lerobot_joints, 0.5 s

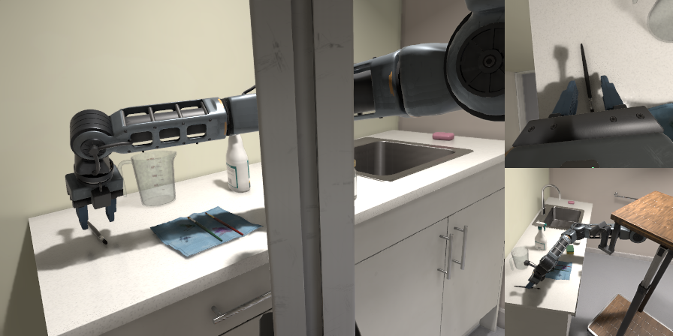R joints -29 81 -89 83 -130 81 76, 630 644 855, 41 31 -86, 62 -79 1, 44. Torso joints 244. Camera -78 274 1130, 97 4 -26, 2 -100 -8
{"j1.pos": -29.0, "j2.pos": 80.5, "j3.pos": -89.4, "j4.pos": 82.6, "j5.pos": -129.5, "j6.pos": 81.3, "j7.pos": 75.9, "grip.pos": 47, "t1.pos": 244.4}

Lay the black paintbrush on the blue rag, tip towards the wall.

{"j1.pos": -30.2, "j2.pos": 79.6, "j3.pos": -91.9, "j4.pos": 80.1, "j5.pos": -130.3, "j6.pos": 78.1, "j7.pos": 76.7, "grip.pos": 47, "t1.pos": 243.0}
